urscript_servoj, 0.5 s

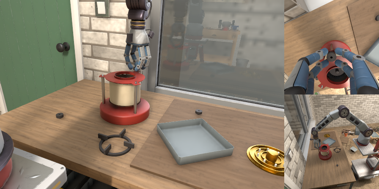R joints 1 45 82 0 53 110, 871 -10 185, 0 0 -100, -36 -93 0, 17, tips 19 -16 146, 18 17 146, -18 16 147, -18 -16 146. Torso joints 522. Camera 119 -330 402, 86 33 -39, 38 -93 4
servoj([0.0154, 0.7931, 1.4266, -0.0015, 0.9179, 1.9240])
rq_move(221)
set_thumb([0.019, -0.016, 0.146])
set_index([0.018, 0.017, 0.146])
set_middle([-0.018, 0.016, 0.147])
set_ring([-0.018, -0.016, 0.146])
set_torso([0.522])

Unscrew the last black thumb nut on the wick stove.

servoj([0.0154, 0.7922, 1.4294, -0.0010, 0.9134, 2.9118])
rq_move(251)
set_thumb([0.019, -0.008, 0.146])
set_index([0.018, 0.009, 0.146])
set_middle([-0.018, 0.009, 0.146])
set_ring([-0.018, -0.007, 0.147])
